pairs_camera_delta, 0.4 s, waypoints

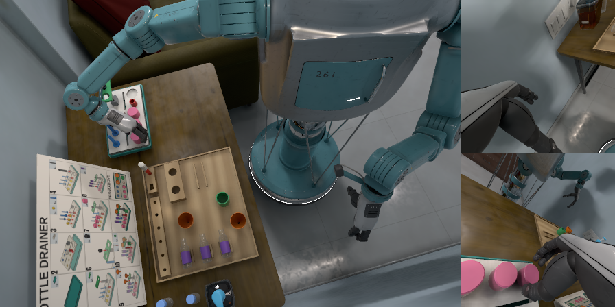R -323 -63 1034, 9 42 91, 91 33 -24, 48, tips 15 15 124, 24 78 126, 7 78 125. L 325 157 818, 7 11 99, -3 -99 11, 96, tips 15 12 123, 21 -106 124, 4 -106 125. Base. Camera 1717, -7 -39 -92

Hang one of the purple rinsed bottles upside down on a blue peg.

R: position x=-1 y=-3 z=-7 grip=+1 thumb thumb_x=+0 thumb_y=+0 thumb_z=+0 index index_x=+1 index_y=+0 index_z=+0 middle middle_x=+0 middle_y=+0 middle_z=+0 | L: position x=+0 y=+0 z=+0 rotation rx=+0.1 ry=-0.2 rz=+0.0 | base forward=+0 left=+0 turn_left=+0.0
